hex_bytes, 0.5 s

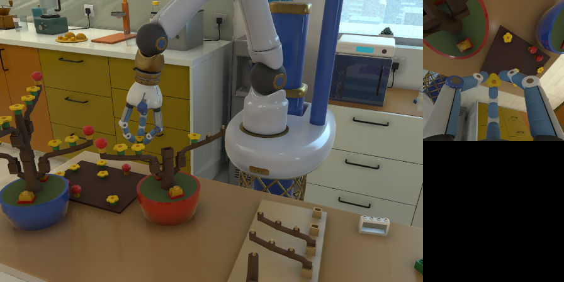R -179 416 914, -17 98 -1, -89 -15 43, 23, tips 0 -19 146, 18 10 146, -17 9 146. Base. Camera 585, 1 42 91, 100 -1 0

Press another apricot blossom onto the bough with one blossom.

7124B44A47B8772C2EF0D8008008007F480C7F380E80D7FE800800800
